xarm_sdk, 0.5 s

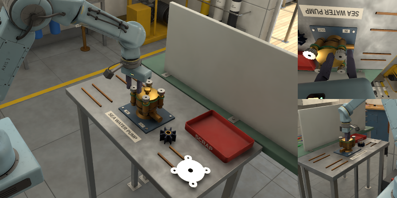R 544 -109 117, 0 0 -100, -26 96 0, 34. Base. Camera 31 -811 717, 52 60 -60, 78 -63 4
arm.set_servo_cartesian([543.8, -109.0, 117.3, 180.0, -0.1, -164.8])
arm.set_gripper_position(402)
base.move(0.0, 0.0, 0.0)

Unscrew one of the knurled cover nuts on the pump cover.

arm.set_servo_cartesian([560.2, -113.8, 116.8, 180.1, -0.2, -227.8])
base.move(0.1, 0.0, 0.0)
